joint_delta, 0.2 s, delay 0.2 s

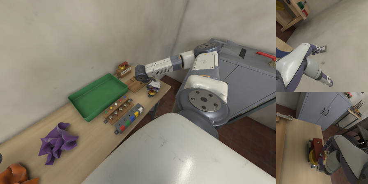R joints 83 81 -109 120 66 -105 165, 331 -470 59, 0 0 -100, -53 -85 0, 16, tips 16 25 106, 17 68 108, 6 44 70, -10 41 61, -22 40 56. L joints 72 2 23 128 -37 -98 79, 468 480 592, 98 19 9, 16 -94 29, 96, tips 15 12 123, 21 -106 124, 4 -106 125, -13 -107 122, -28 -104 102. Torso joints 688. Base. Head -47 51. Camera 102 -56 594, 43 -47 -77, -73 -68 0

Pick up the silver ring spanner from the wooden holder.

R516511518512513473488502t500499500i500501500m500499503r500499505l501499504 L500500500500500500500500
